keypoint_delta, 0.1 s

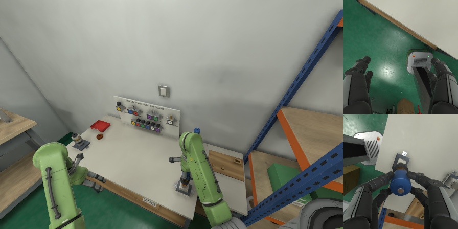R 78 648 317, 0 100 0, -4 0 100, 25, tips 19 -21 147, 18 20 146, -18 22 147, -18 -21 146. L -394 608 231, 0 100 0, 99 0 12, 126, tips 18 74 147, 18 -74 147, -18 -74 147, -18 74 147. Base. Camera 859, 0 62 78, 100 0 0

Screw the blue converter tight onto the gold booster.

R500500500500501495501501504t500499500i500501500m500501500r500499500 L500500500500500500500500500 B500500500
